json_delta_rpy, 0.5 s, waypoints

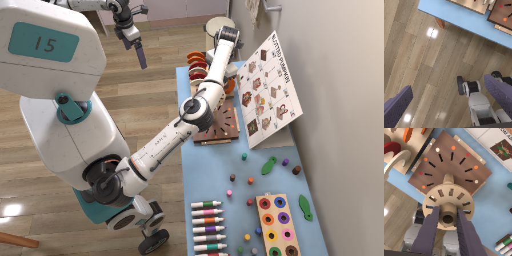R 544 -41 251, -22 0 -98, 0 -100 0, 30. L 371 281 298, 0 0 -100, 1 -100 0, 128. Base. Camera 136 -567 1138, 24 43 -87, 82 -56 -6

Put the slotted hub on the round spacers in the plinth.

{"right": {"position": {"x": 5.2, "y": 4.0, "z": -2.2}, "rotation": {"roll": 0.0, "pitch": -0.4, "yaw": 0.0}, "grip": 0.00}, "left": {"position": {"x": 0.0, "y": -0.5, "z": 0.2}, "rotation": {"roll": -0.1, "pitch": 0.0, "yaw": 0.0}}, "base": {"forward": -0.1, "left": 0.0, "turn_left": 0.0}}
